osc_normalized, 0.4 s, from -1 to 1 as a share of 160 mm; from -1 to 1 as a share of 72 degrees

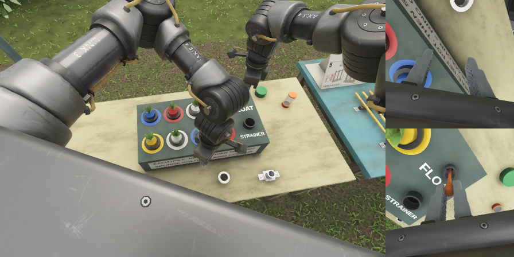R 618 -27 182, 0 0 -100, 100 3 0, 12. L 341 40 136, 0 0 -100, -96 29 0, 51. Base. Camera 114 20 722, 46 15 -87, 31 -95 0

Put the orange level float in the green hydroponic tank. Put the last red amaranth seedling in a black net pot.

[0.001, 0.002, -0.114, 0.000, 0.000, 0.000, 0.83, 0.000, 0.000, 0.000, 0.000, 0.000, 0.000, 0.08, 0.000, 0.000, 0.000]
